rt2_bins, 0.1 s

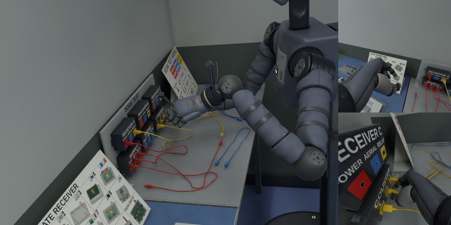R 621 -364 62, 62 -26 -74, -41 -91 -2, 0, tips 13 38 123, 15 61 126, 6 45 63, -10 43 56, -22 42 51. L 531 277 385, 41 -52 -74, -89 -40 -21, 11, tips 15 -29 124, 15 -65 126, 6 -44 74, -10 -40 66, -21 -39 60. Base. Camera 473 1423 953, 6 -90 -43, -99 0 -15

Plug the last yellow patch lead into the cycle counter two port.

0 128 127 128 128 128 131 255 127 128 128 128 128 128 128 128 128 128 128 128 128 128 128 128 128 128 128 128 128 228 128 128 128 128 128 128 128 128 128 128 128 128 128 128 128 128 128 128
